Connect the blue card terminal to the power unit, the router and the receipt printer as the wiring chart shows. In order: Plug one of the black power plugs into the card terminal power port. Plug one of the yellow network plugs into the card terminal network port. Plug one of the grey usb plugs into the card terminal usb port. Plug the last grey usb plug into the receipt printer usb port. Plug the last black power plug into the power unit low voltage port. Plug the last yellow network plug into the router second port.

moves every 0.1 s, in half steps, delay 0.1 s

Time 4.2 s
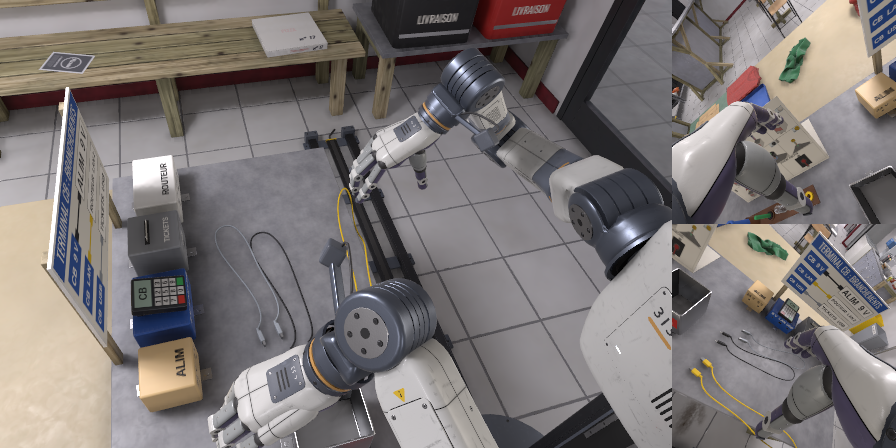C551 R533653394500600500404500474096t515488623i521606624m504606625r487607622l472604602e596663443 L490645297500600500596500527096t515512623i521394624m504394625r487393622l472396602e557624237

hold
R500494500 L500494500
R500480500e500480500 L500480500e500482500
R500464500e500464500 L500464500e500462500
R500452500e498452500 L500452500e500452500
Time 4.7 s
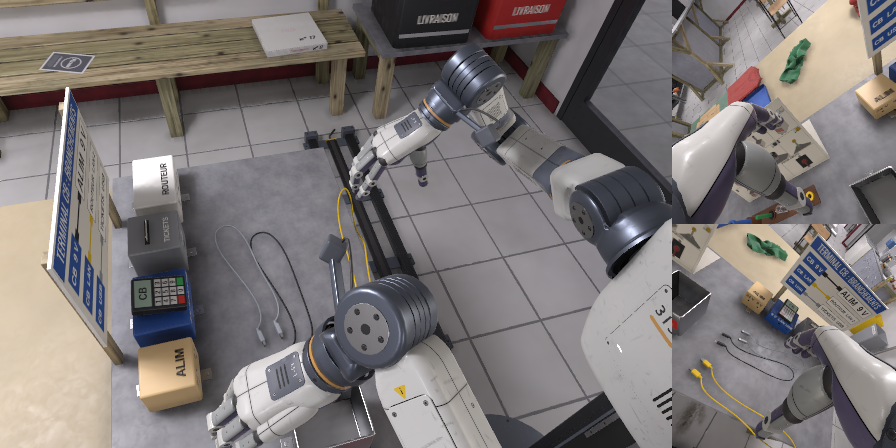C551 R533647394500600500404500474096t515488623i521606624m504606625r487607622l472604602e596658443 L490640297500600500596500527096t515512623i521394624m504394625r487393622l472396602e557620237

R502450500e498452502 L502450498e500454500
R500452500e498452502 L500452500e500454500
R500466500e504466499 L500466500e500464498
R500484500e507480497 L498482500e500478498
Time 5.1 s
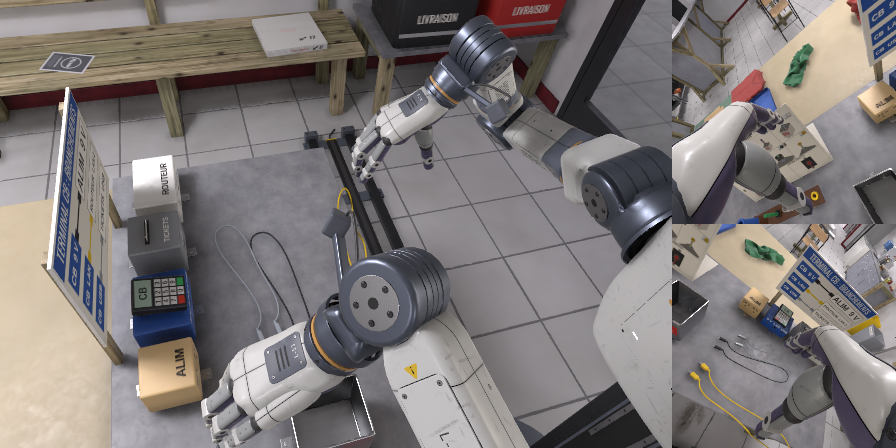C551 R533639394500600500404500474096t515488623i521606624m504606625r487607622l472604602e596649443 L490631297500600500596500527096t515512623i521394624m504394625r487393622l472396602e557611237

R500496500e504494499
L500502500
hold
hold
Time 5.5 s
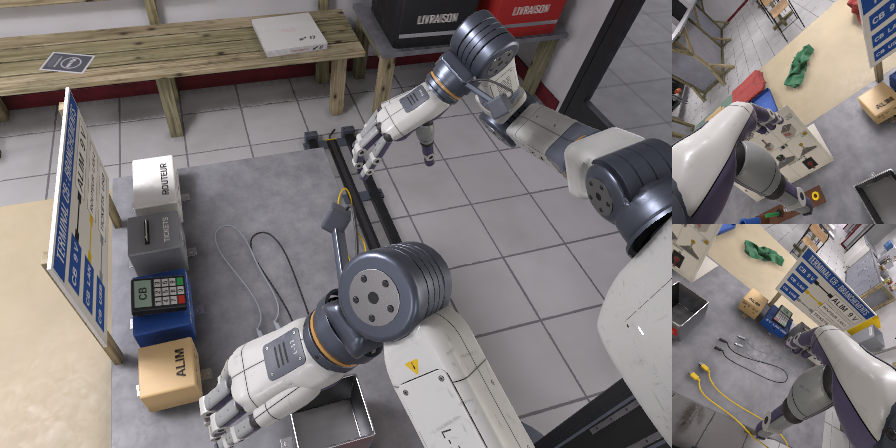C551 R533639394500600500404500474096t515488623i521606624m504606625r487607622l472604602e596648443 L490631297500600500596500527096t515512623i521394624m504394625r487393622l472396602e557610237

hold
B500498502
B500493507
B500487514
B500482520
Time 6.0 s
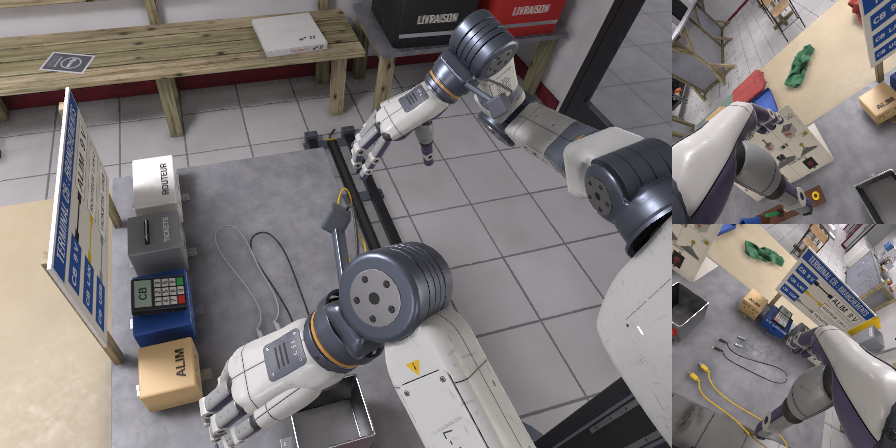C551 R532638394500600500404500472096t515488623i521606624m504606625r487607622l472604602e593648444 L490630296500600500596500528096t515512623i521394624m504394625r487393622l472396602e558610238

B499476525
B499470531
B498464537
B496459542
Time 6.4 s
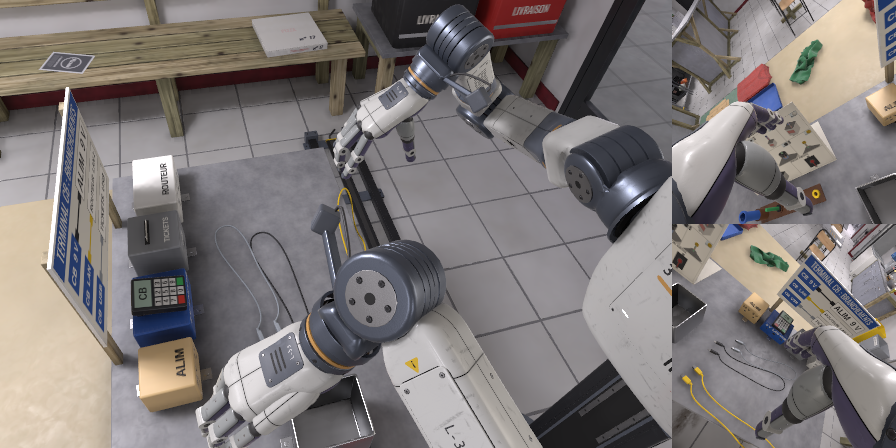C551 R523638395500600500406500465096t515488623i521606624m504606625r487607622l472604602e579648451 L489630295500600500593500536096t515512623i521394624m504394625r487393622l472396602e562610243

B495454547
B493449551
B490445555
B486440559
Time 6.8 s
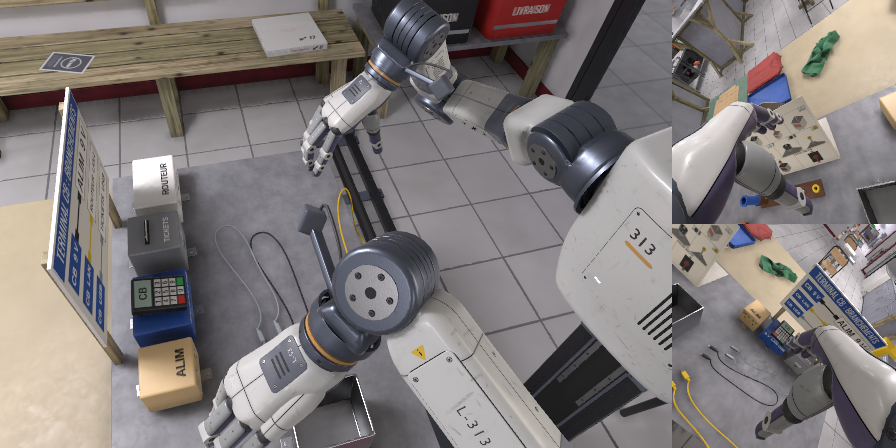C551 R507639398500600500414500450096t515488623i521606624m504606625r487607622l472604602e556648462 L490631294500600500586500550096t515512623i521394624m504394625r487393622l472396602e570610253

B483437562
B480435563
B475433566
B471432568
